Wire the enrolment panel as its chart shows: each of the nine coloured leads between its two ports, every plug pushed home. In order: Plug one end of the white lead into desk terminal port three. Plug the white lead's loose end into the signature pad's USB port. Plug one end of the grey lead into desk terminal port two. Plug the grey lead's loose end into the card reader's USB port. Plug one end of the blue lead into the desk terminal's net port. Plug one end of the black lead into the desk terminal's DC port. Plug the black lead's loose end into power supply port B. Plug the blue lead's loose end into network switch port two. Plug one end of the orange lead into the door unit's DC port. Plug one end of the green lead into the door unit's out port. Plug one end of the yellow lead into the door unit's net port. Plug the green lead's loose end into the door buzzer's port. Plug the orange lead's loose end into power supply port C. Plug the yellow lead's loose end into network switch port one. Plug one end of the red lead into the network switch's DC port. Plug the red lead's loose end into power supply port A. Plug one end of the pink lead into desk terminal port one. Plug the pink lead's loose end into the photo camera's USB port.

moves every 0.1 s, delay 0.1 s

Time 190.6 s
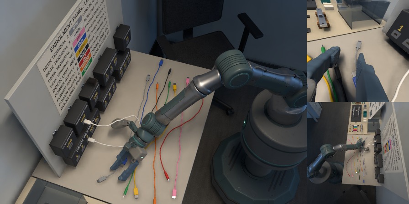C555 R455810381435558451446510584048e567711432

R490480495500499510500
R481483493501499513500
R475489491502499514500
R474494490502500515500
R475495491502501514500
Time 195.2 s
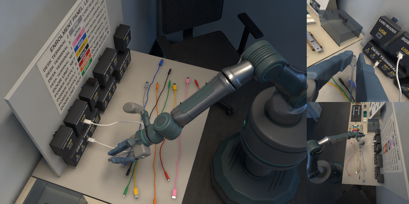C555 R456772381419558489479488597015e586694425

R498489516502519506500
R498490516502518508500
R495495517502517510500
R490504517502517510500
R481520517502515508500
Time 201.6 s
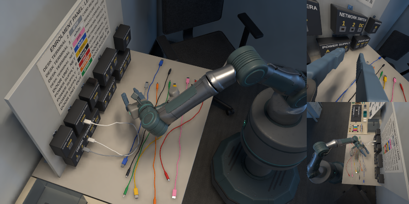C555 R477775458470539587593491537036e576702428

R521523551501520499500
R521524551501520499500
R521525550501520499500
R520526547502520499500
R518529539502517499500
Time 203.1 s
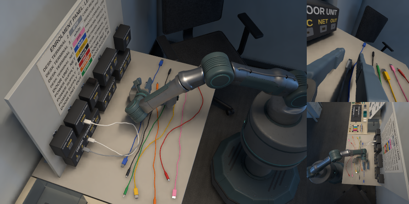C555 R492803494520535591598486484032e556726443

R498510500
R499506501
R498504501
R499503501
R501503500
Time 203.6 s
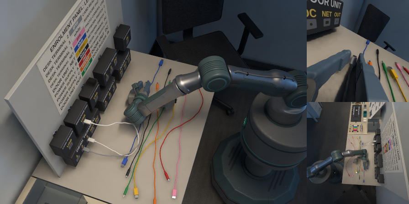C555 R490808494519535592598486485020e554730443

R501502500
hold
R502502500
hold
R502502500499500500480
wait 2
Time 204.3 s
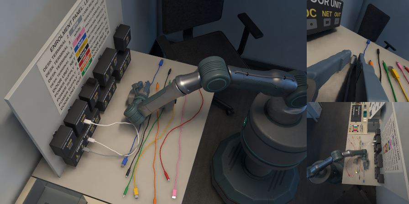C555 R489809494519535592598487485019e554731443

hold
R502499500500499499500
R502488500
R502474497499497499500
R503464487497493499500
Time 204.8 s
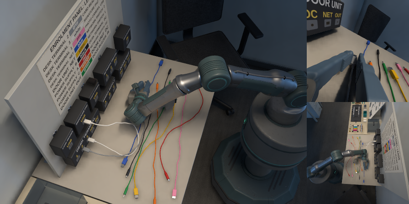C555 R489807494518535592598486486014e554730443

R504464474497488497500
R505473461497485494500
R506484452498484492500
R507491448499483492500
R507493446499483493500
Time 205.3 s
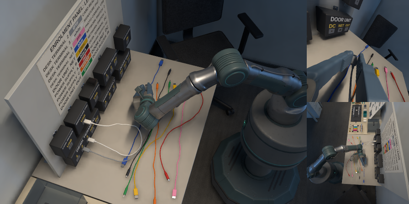C555 R491794476499539592597477510014e565713435

R507493446498483493500
R507493445498483493500
R507494445499482494500
R508494444499482494500
R507493444499482495500
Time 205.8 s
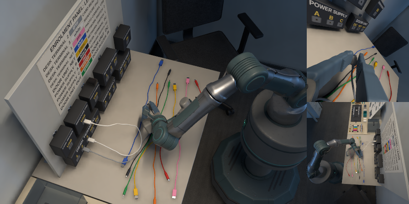C555 R494791448475542587585466540014e576705422

R506493444498482496500
R502492445498483496500
R497490445498483497500
R490487446497483499500
R484485448496483500500
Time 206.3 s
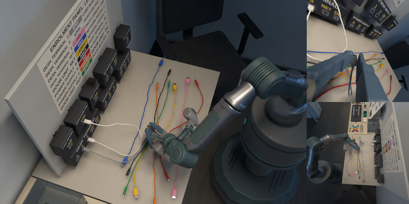C555 R494788419453547575566462565014e586700413

R475483453496485501500
R467481458495486503500
R460479466495488504500
R456477473495490506500
R452477480496492507500
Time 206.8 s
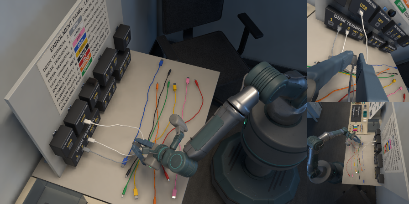C555 R477779397436550558550469581014e587701409

R450478485496493507500
R448477489496494508500
R448476490497494509500
R448477490498494510500
R449479491498494510500
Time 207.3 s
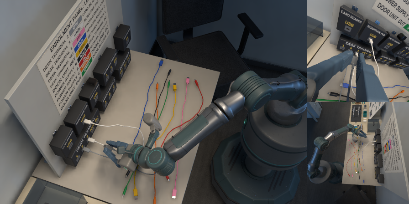C555 R451768390424545548543480588014e578711408

R452485493498494509500
R457492497499494508500
R469503500501496506500
R482510503502497503500
R491509504
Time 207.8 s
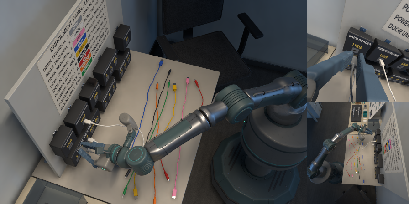C555 R430765387416536541538485591014e567728407

R496502504
R499499503
R500499502
hold
hold
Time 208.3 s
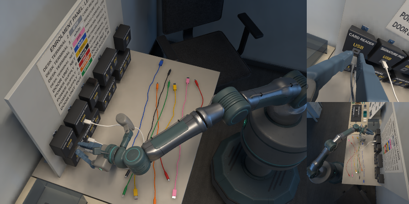C555 R427767388415535540537485592014e565732408

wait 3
R502498501
hold
hold
R497497504500500501500
R491496506501501502500
R490497507
R493498504
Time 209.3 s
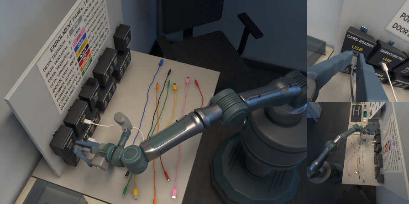C555 R425767389415534541538485591014e564735408

R496497503
R497498502
R496498503
R495498504
R493498505
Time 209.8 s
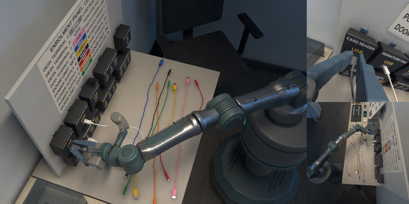C555 R422767390415534541538484591014e561741408

R493498505
R494499505
hold
hold
R499499503
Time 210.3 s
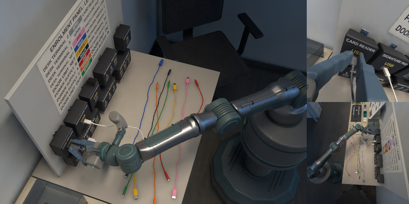C555 R421766390416535541538484591014e559748407

R501499503500500502510
R501499503500500501508
R501499503
hold
R504497500
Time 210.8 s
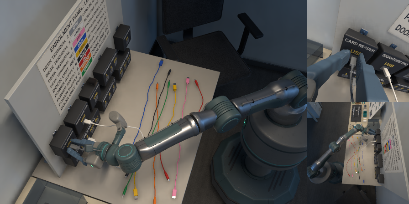C555 R420767391415534541538484591022e560746408

R508489498500499500500
R515479495501497499500
R522473491503493496500
R526476489505490494500
R525485490505487493500
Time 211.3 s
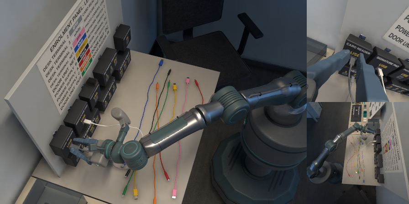C555 R426759388414535537531480593022e564732409

R522494492505485493500
R520500495505484493500
R519504495504484493500
R520505495503483494500
R520506494502483495500
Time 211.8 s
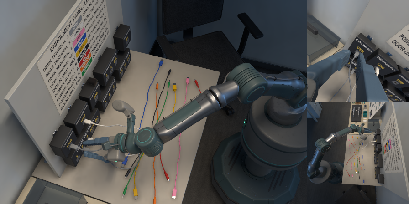C555 R436759384411543516503470595022e575710415

R520506495501482496500
R520507495501482496500
R521506495500482496500
R523506494500482497500
R523506494499483497500
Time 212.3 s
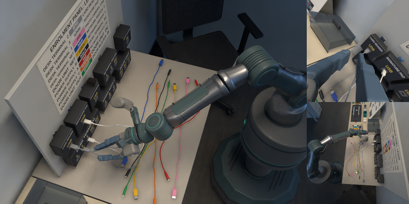C555 R446762380414549489471469591022e582698423

R524507494498482497514
R526507494498481498500
R528507495497481499500
R530508493496481499500
R530507493495481499500
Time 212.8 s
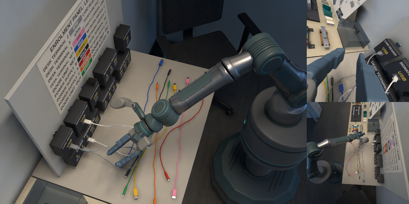C555 R458766377423551460442474577036e587691431

R531507493495480499500
R531506493494480499500
R530505493493481500500
R529507493493481500500
R523513497492481499500
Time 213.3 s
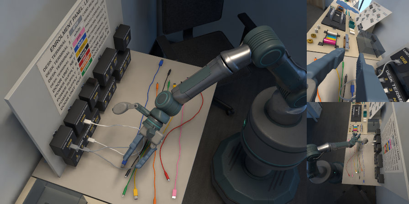C555 R473769373442545432420481556036e588689437

R515519502492483499500
R507515504494489499500
hold
hold
hold
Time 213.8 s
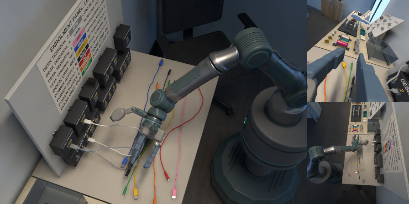C555 R478775373457539418410486541036e581694440

hold
hold
R501499500
R500499500
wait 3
R495507504499500500497
R487517509
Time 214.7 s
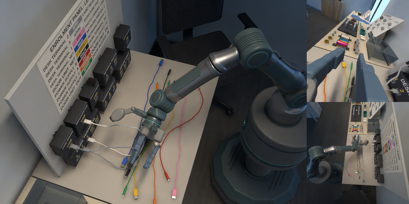C555 R478775372457539418410486541036e581694440

R478527514498499500500
R475530517498499500500
R476534520497500499500
R479533522
R484530524498502499500
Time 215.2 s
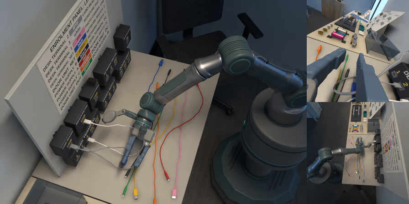C555 R467789379459537417409488540033e568707443

R490526523498502499500
R495520520499502498500
R497514515
R498506508
hold
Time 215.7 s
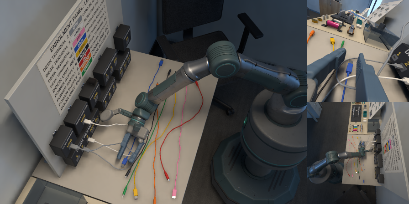C555 R462802390458536417410492542033e561717448

hold
hold
hold
R504506502500499500487
R507513503500498500500
R506515502
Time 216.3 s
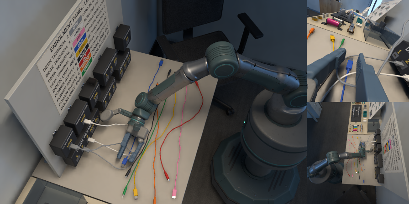C555 R462805391458536417409492542033e560718449

R503510501499499500500
R502507500
R501506501
R501503500
hold
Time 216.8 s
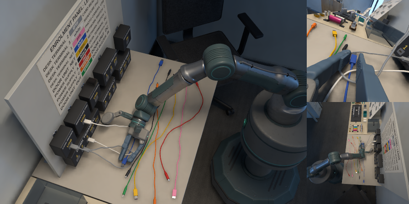C555 R463809391460535416409492540020e558721449

hold
R502503500501500500480
hold
hold
hold
hold
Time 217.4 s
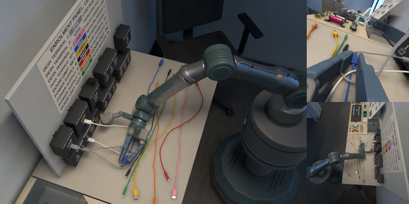C555 R463809391460535415409493540015e558722449

hold
R499495501501502500500
R499483502503504499500
R500470502505507497500
R502465502508510494500
R501472503509513492500
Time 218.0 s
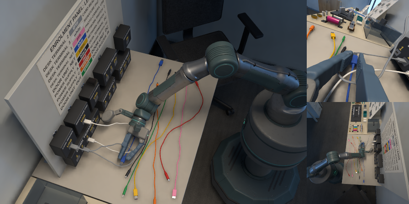C555 R462804392456539419411493545015e562716448

R501482504510515491500
R501489505509516491500
R501492505508516492500
R501494505508517494500
R501495506507518495500
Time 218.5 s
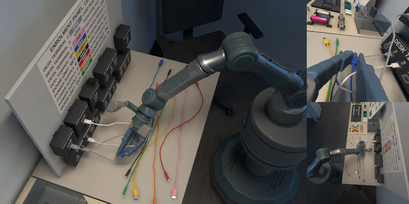C555 R463796394445557439424498565015e573701443

R501494507506518496500
R500495508506518497500
R499496509505519499500
R498496510505519500500
R498497512504519501500
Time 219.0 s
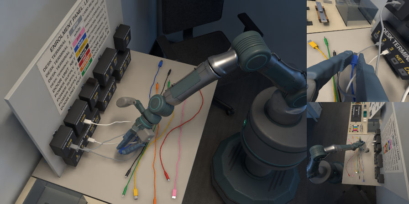C555 R462794397433566465449494586015e580696437

R497497513503519502500
R498499513502519503500
R497498515502519505500
R495498515502518507500
R494499517502518508500
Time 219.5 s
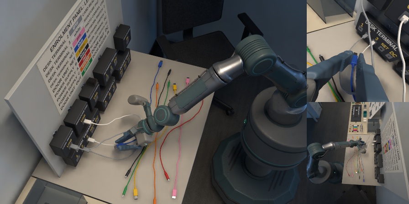C555 R460793404424564493481488597015e582695432

R494500517501518509500
R493499517501517510500
R490500517500517510500
R487502518500516511500
R483506519500515512500
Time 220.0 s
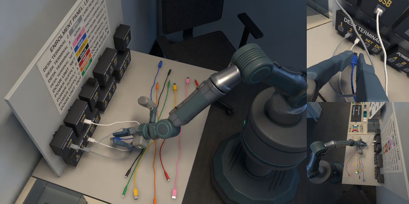C555 R456793412417552519513485598015e579700427

R477509518499513512500
R474511516499510510500
R477510514499507507500
R484506510500504505500
R491501505
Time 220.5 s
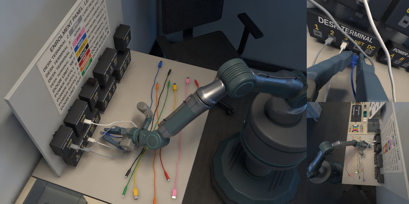C555 R444799421415538537536491593015e568714423

R496499502500500501500
R498497501
hold
hold
hold
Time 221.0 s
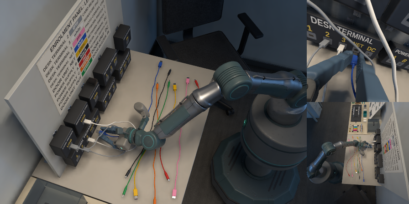C555 R441799423415536538537492592015e566717423

R495498503500499500500
R489497505500499499500
R488498506
R492497504
R495497503
R496497502
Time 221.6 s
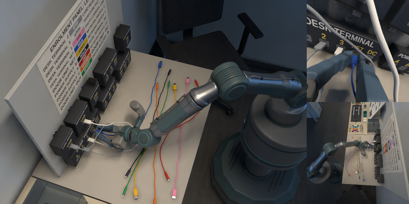C555 R436799424415537537536491593015e564719425

R495498502
R494498503
R494498503
R492498504
R491498504
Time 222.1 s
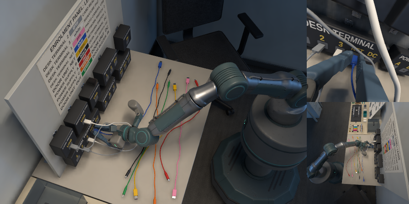C555 R435799425415537537536491593015e563720425

R490498504
hold
hold
R497499503
R499499502500500501510
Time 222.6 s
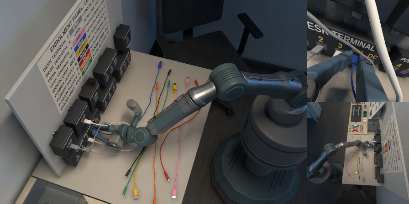C555 R433799425415538537536491593014e563721426

R500499502500500501507
hold
hold
R502497500
R508490498
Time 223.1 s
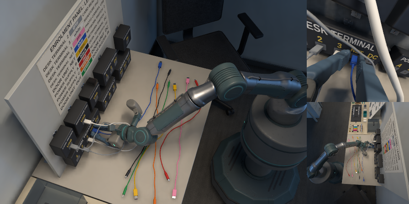C555 R433799426415537537536491593022e563721426

R518482495
R532479490
R542482486
R547484484
R548483484
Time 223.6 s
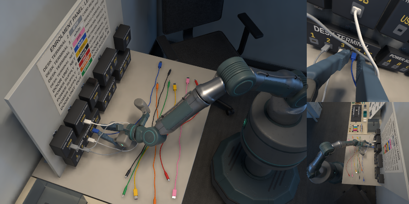C555 R444792422414536536536491593022e570711424

R547480485
R545478486
R541478487
R536479489
R528483492
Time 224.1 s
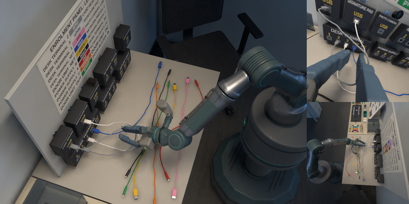C555 R467783414414536536536492593022e585696422

R521487494
R512493497
hold
hold
hold
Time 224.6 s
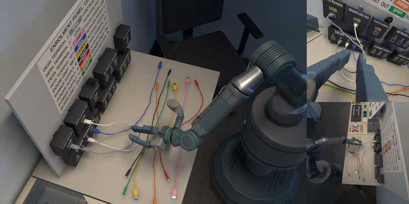C555 R475778411414537537536491593022e592691422

R503499495500496497518
R505499489500491493500
R506499485499487490500
R507500483499485489500
R507501481500484489500
